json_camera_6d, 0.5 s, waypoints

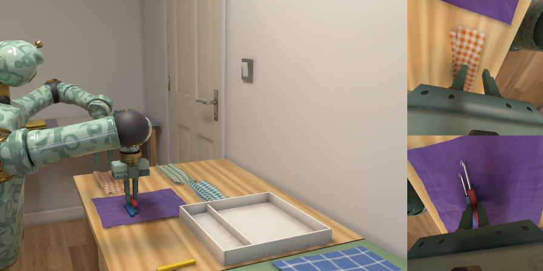R -230 198 1373, 0 98 21, 92 -8 39, 12. L -363 105 1567, 0 98 21, -92 8 -38, 35. Base. Camera 521, -1 -98 -21
{"right": {"position": [-0.230, 0.198, 1.373], "rotation": [-0.395, -0.196, 0.897, 0.919, -0.082, 0.387], "gripper": 0.012}, "left": {"position": [-0.363, 0.105, 1.567], "rotation": [0.394, 0.190, -0.899, -0.919, 0.085, -0.385], "gripper": 0.035}, "base": [0.000, 0.000, 0.000]}

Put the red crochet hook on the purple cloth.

{"right": {"position": [-0.233, 0.205, 1.374], "rotation": [-0.395, -0.196, 0.897, 0.918, -0.082, 0.387], "gripper": 0.008}, "left": {"position": [-0.363, 0.105, 1.567], "rotation": [0.394, 0.190, -0.899, -0.919, 0.085, -0.385], "gripper": 0.035}, "base": [0.000, 0.000, 0.000]}
